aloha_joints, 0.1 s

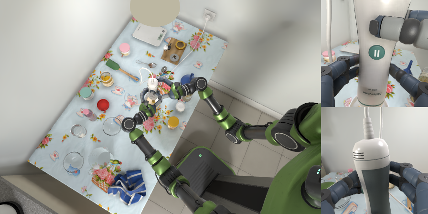R joints 3 7 108 83 -75 26, 651 -75 308, 87 49 0, 49 -87 0, 43, tips 0 -31 145, 12 30 146, -12 28 146. L joints -6 24 78 85 -96 17, 655 -67 241, 48 -87 -14, -87 -49 0, 41, tips 0 29 144, 12 -28 146, -12 -30 146. Torso joints 584. Base. Camera 363 231 1264, 19 -24 -95, -73 -68 3
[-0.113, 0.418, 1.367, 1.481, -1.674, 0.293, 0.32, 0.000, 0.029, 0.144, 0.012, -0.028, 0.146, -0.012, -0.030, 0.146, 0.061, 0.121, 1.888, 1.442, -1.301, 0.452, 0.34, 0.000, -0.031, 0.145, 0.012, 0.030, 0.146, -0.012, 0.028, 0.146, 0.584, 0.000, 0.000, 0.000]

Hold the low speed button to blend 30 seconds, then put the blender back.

[-0.114, 0.417, 1.372, 1.481, -1.673, 0.296, 0.21, 0.000, -0.006, 0.130, 0.012, 0.000, 0.136, -0.012, 0.001, 0.135, 0.061, 0.120, 1.890, 1.442, -1.300, 0.453, 0.22, 0.000, -0.015, 0.142, 0.012, 0.015, 0.143, -0.012, 0.015, 0.143, 0.584, 0.000, 0.000, 0.000]
